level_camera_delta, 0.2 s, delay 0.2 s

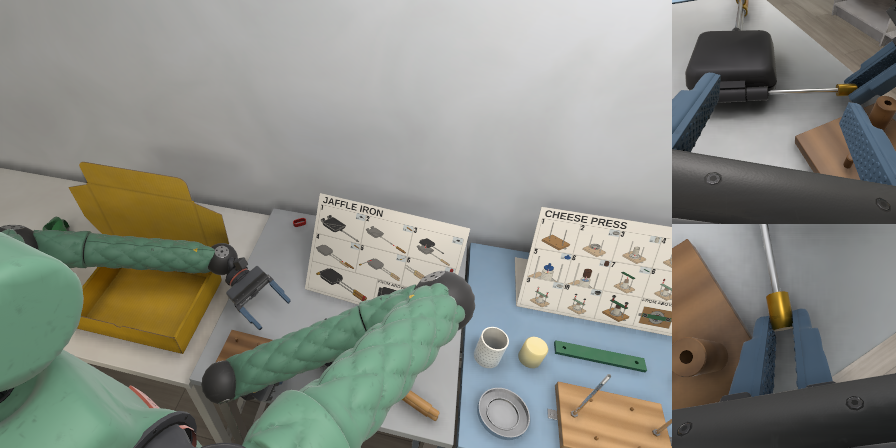R -160 1110 532, 43 79 43, 79 -10 -61, 15. L -175 1033 677, 71 27 -65, -70 20 -68, 90. Base. Camera 1136, 0 72 70, 100 1 0

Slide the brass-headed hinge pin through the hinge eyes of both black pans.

R504500506500500500485 L500500500 B500500500
